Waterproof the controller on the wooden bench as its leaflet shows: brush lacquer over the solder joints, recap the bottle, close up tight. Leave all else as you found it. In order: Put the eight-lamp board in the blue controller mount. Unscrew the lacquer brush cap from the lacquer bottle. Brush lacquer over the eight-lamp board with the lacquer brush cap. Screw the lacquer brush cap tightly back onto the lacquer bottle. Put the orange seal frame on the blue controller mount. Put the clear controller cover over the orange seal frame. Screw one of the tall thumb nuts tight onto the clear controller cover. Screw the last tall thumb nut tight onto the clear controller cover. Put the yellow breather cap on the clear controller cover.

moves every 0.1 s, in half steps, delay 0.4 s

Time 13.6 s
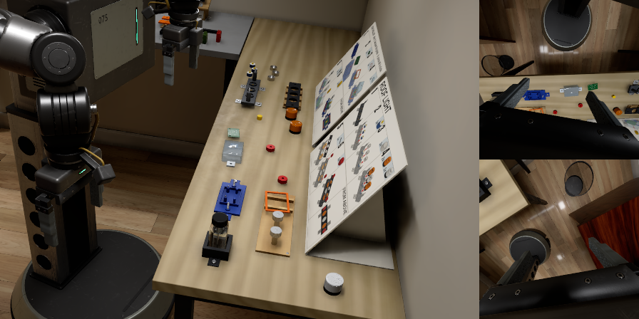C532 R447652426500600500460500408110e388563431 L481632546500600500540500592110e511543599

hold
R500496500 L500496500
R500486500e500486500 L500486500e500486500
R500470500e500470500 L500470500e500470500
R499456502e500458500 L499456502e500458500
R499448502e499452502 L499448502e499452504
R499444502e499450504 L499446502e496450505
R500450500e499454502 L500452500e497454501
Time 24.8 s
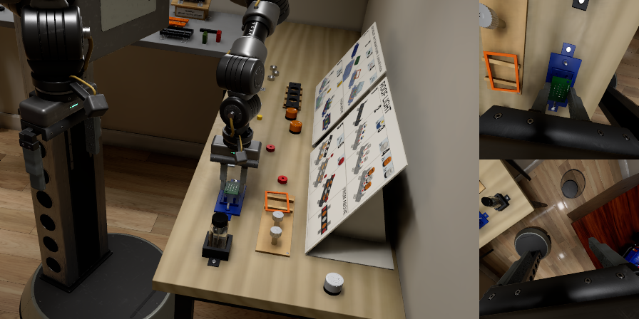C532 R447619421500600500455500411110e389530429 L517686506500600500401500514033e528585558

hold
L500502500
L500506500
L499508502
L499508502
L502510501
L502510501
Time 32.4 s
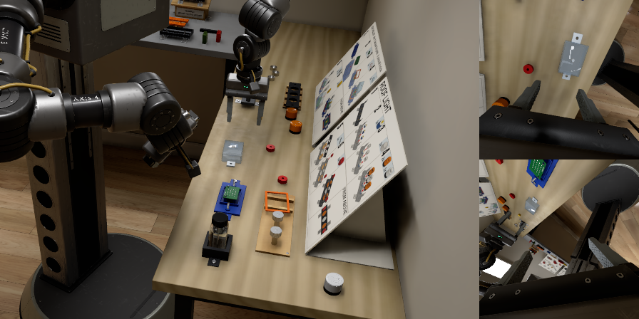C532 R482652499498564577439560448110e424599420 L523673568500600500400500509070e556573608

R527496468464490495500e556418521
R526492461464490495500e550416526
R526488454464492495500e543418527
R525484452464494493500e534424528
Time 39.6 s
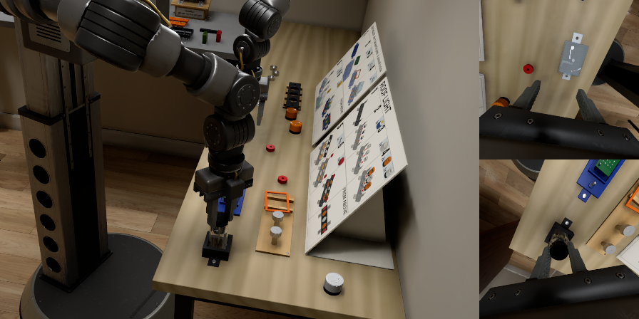C532 R510673460500600500576500566032e465568438 L523673568500600500400500509070e556573608

R500498500500392500500e500498500
R500498500500392500500
R500498500500392500500e500498500
R500498500500392500500e497506497
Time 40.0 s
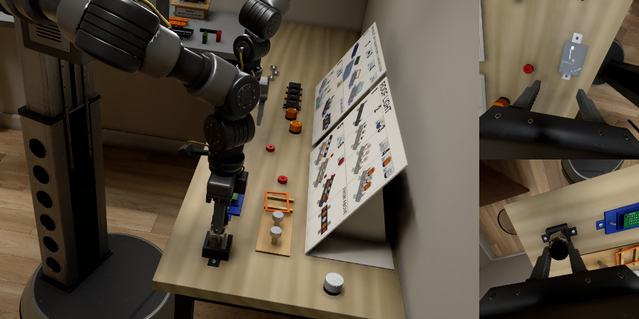C532 R510673460500600500508500600032e465568437 L523673568500600500400500509070e556573608

R500498500500394500500
R500498500500392500500e495502496
R500498500500392500500
R500498500500392500500
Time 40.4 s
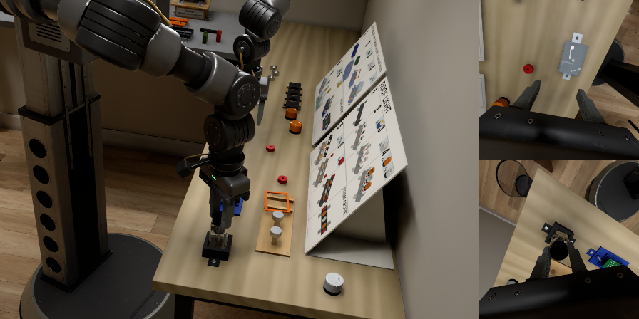C532 R510673460500600500443500582032e465567438 L523673568500600500400500509070e556573608

R500498500500398500510
R500500500500434500500
hold
hold
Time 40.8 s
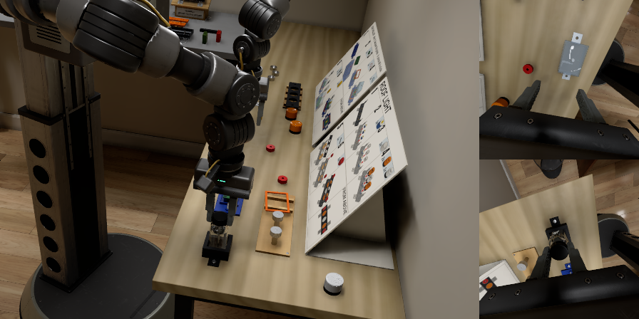C532 R510673460500600500401500510032e465568437 L523673568500600500400500509070e556573608

R500500500500508500500
R500498500500542500500
R498498499500580500500
R500500500500602500500
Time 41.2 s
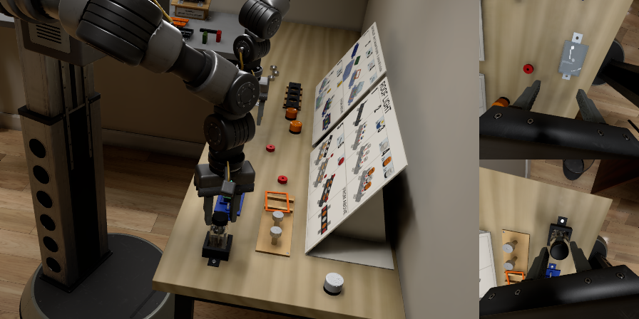C532 R510673460500600500404500472042e466566438 L523673568500600500400500509070e556573608

R500502500500606500500
R500500500500608500500
R500500500498604499500e494516493
R499500502498606499500
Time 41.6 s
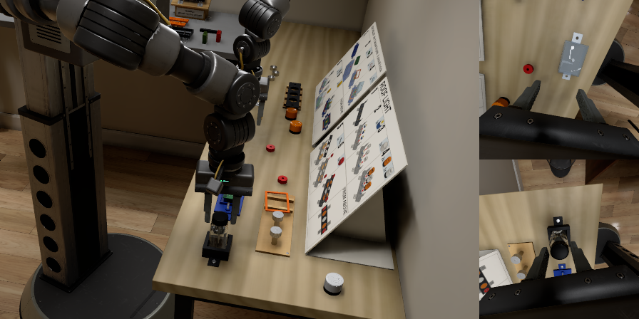C532 R510672460500600500400500509042e465567437 L523673568500600500400500509070e556573608

R499500502500606500500
R500500500500606500500
R501500498500598500500
R498500499500564500500e497506497
